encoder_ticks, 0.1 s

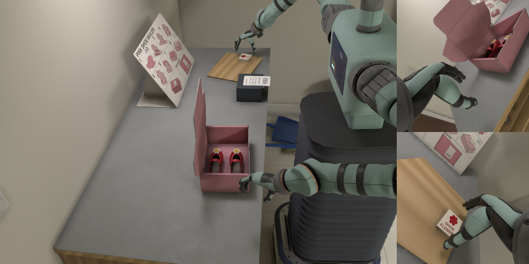R joints 13 105 -55 91 79 -12 46, 360 -633 60, 0 1 -100, 92 -39 0, 81, tips 12 -10 103, 18 88 105, 3 90 105. L joints -43 94 20 128 72 -16 18, 359 366 137, 23 -11 -97, -87 41 -26, 50, tips 13 -8 104, 17 -71 106, 4 -71 105. Torso joints 295. Base. Camera 407 1034 937, 11 -76 -64, -99 -7 -8
2195,3246,1426,3086,2943,1906,2575,81,12,-10,103,18,88,105,3,90,105,1560,3113,2274,3499,2872,1867,2254,50,13,-8,104,17,-71,106,4,-71,105,295,0,0,2048

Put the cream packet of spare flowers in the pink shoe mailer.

2190,3240,1431,3085,2903,1903,2611,81,12,-10,103,18,89,104,4,90,105,1558,3113,2275,3499,2872,1867,2253,50,13,-8,104,17,-71,106,4,-71,105,295,0,0,2048
